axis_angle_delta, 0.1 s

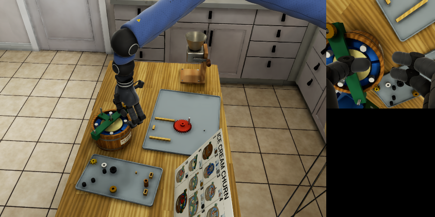R 876 -155 136, 0 0 -100, -80 60 0, 34, tips 0 -29 158, 15 28 160, -15 28 160. Base. Camera 581 627 947, 14 -73 -67, -98 -20 1

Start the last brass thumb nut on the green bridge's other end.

position: -1.3 6.0 -1.3; rotation: 0.00 0.00 1.00 14.0; gripper: 3.4; thumb: 0.0 0.0 0.0; index: 0.0 0.0 0.0; middle: 0.0 0.0 0.0
base: 0.0 0.0 0.0
